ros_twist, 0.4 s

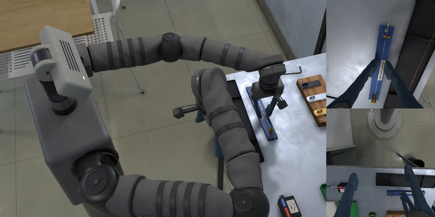R 393 -137 206, 0 0 -100, 0 100 0, 124. L 657 -36 37, 0 0 -100, -98 19 0, 18. Camera 78 -795 1338, 16 58 -80, 92 -38 -10

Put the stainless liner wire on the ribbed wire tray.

right_twist: {linear: {x: 0.000, y: 0.000, z: 0.000}, angular: {x: 0.00, y: 0.00, z: 0.00}}
right_gripper: {position: 0.124}
left_twist: {linear: {x: 0.000, y: 0.000, z: -0.002}, angular: {x: 0.01, y: 0.00, z: 0.00}}
left_gripper: {position: 0.000}
